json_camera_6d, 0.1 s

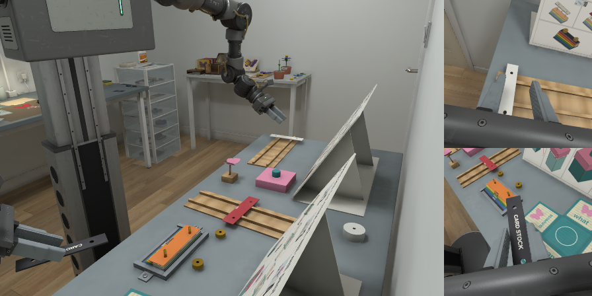R -275 164 544, 70 41 58, 50 31 -81, 27. L 243 -119 1355, 72 68 -17, -50 33 -80, 38. Base. Camera 487, -3 -93 -37
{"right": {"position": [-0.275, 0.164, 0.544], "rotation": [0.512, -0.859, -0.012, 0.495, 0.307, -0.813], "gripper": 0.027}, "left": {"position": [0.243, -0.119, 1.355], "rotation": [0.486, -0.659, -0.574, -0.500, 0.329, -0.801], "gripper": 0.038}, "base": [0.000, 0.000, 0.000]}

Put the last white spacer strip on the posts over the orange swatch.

{"right": {"position": [-0.275, 0.164, 0.544], "rotation": [0.512, -0.859, -0.013, 0.495, 0.307, -0.813], "gripper": 0.022}, "left": {"position": [0.247, -0.098, 1.369], "rotation": [0.491, -0.663, -0.565, -0.484, 0.332, -0.810], "gripper": 0.038}, "base": [0.000, 0.000, 0.000]}
